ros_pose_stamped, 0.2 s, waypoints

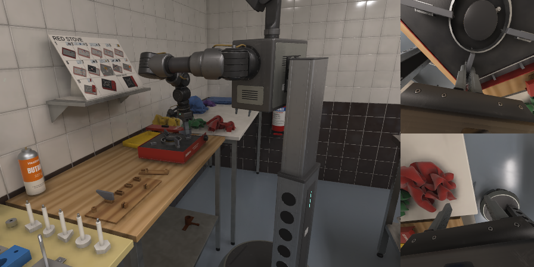R 403 -382 133, 16 -6 -98, -93 -34 -13, 76. L 474 95 111, -4 -8 -100, 90 -43 0, 7. Camera -444 1059 513, 62 -73 -30, -77 -64 -2
right_pose: {position: {x: 0.4032, y: -0.3815, z: 0.1326}, orientation: {x: -0.814, y: 0.575, z: -0.085, w: 0.020}}
right_gripper: {position: 0.0759}
left_pose: {position: {x: 0.4737, y: 0.0955, z: 0.1106}, orientation: {x: 0.844, y: 0.535, z: -0.037, w: 0.022}}
left_gripper: {position: 0.0072}

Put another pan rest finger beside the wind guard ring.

right_pose: {position: {x: 0.4032, y: -0.3813, z: 0.1327}, orientation: {x: -0.813, y: 0.575, z: -0.085, w: 0.020}}
left_pose: {position: {x: 0.4731, y: 0.0971, z: 0.1105}, orientation: {x: 0.844, y: 0.535, z: -0.037, w: 0.022}}
left_gripper: {position: 0.0002}
